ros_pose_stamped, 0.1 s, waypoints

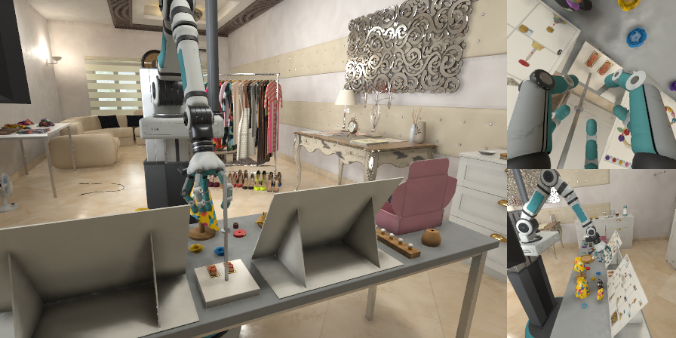R 580 147 198, 37 10 -92, 11 98 15, 73, tips 0 -44 146, 42 -14 147, 26 36 147, -26 36 147, -42 -14 146. Base. Camera 1347 130 493, -96 17 -24, 17 99 1
pose: {position: {x: 0.5800, y: 0.1471, z: 0.1977}, orientation: {x: 0.068, y: 0.979, z: 0.066, w: 0.183}}
gripper: {position: 0.0725}
thumb: {thumb_x: 0.0000, thumb_y: -0.0442, thumb_z: 0.1465}
index: {index_x: 0.0421, index_y: -0.0138, index_z: 0.1466}
middle: {middle_x: 0.0260, middle_y: 0.0360, middle_z: 0.1466}
ring: {ring_x: -0.0259, ring_y: 0.0357, ring_z: 0.1466}
little: {little_x: -0.0418, little_y: -0.0137, little_z: 0.1463}
base: {forward: 0.0000, left: 0.0000, turn_left: 0.000}

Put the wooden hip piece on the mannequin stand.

pose: {position: {x: 0.5802, y: 0.1512, z: 0.2097}, orientation: {x: 0.024, y: 0.978, z: 0.062, w: 0.195}}
gripper: {position: 0.0722}
thumb: {thumb_x: 0.0000, thumb_y: -0.0435, thumb_z: 0.1464}
index: {index_x: 0.0422, index_y: -0.0139, index_z: 0.1465}
middle: {middle_x: 0.0254, middle_y: 0.0352, middle_z: 0.1465}
ring: {ring_x: -0.0255, ring_y: 0.0353, ring_z: 0.1465}
little: {little_x: -0.0412, little_y: -0.0132, little_z: 0.1462}
